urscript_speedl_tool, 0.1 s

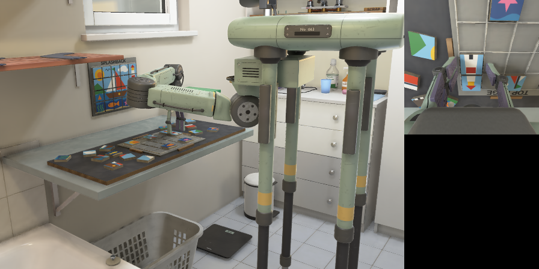R -127 434 1704, 0 100 -1, -61 -1 -79, 59. Base. Camera 490, 0 26 96, 100 2 0

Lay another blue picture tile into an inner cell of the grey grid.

speedl(in_tool([-0.022, -0.073, -0.062, 0.01, 0.00, -0.57]), a=5)
rq_move(131)
set_base([0.000, 0.000, 0.00])
